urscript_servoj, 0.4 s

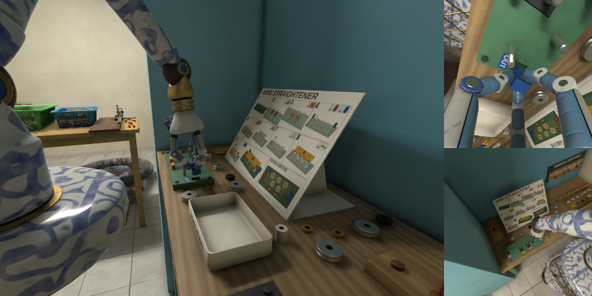R joints -69 30 -39 123 16 32 23, 392 194 62, 11 -13 -99, 99 -3 12, 15, tips 0 -14 146, 14 8 146, -14 8 146. Torso joints 534. Base. Camera 281 -360 280, 32 90 -29, 94 -33 1
servoj([-1.2075, 0.5290, -0.6720, 2.1450, 0.2842, 0.5638, 0.4027])
rq_move(228)
set_thumb([0.000, -0.014, 0.146])
set_index([0.014, 0.008, 0.146])
set_middle([-0.014, 0.008, 0.146])
set_torso([0.534])
set_base([0.000, 0.000, 0.0000])

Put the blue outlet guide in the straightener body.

servoj([-1.2334, 0.5731, -0.6732, 2.1497, 0.2761, 0.5274, 0.4399])
rq_move(254)
set_thumb([0.000, -0.004, 0.141])
set_index([-0.003, 0.001, 0.137])
set_middle([0.002, 0.001, 0.137])
set_base([0.000, 0.000, -0.0001])
